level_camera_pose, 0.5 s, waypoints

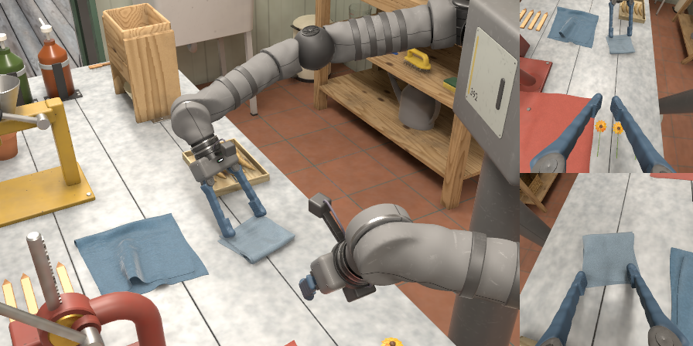R -60 818 1055, 43 81 -41, -68 -2 -74, 82. L 69 680 707, -27 79 55, 90 0 43, 18. Camera 1701, -2 55 83, 100 3 0
R485704514543581459432498426082 L517670427473579555590500543018

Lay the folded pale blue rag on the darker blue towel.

R486696513542581459432498426082
